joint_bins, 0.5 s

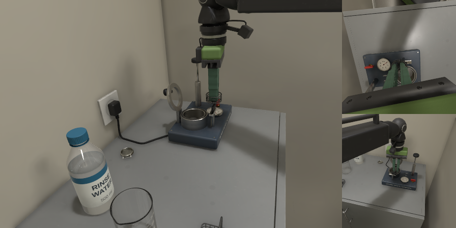R joints 74 248 0 -90 -37, 255 -738 983, -1 1 -100, 60 80 0, 10. Torso joints 739. Camera 554 -229 1239, -27 -84 -47, -93 35 -9

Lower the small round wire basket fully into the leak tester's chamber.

121 151 128 128 133 30 128
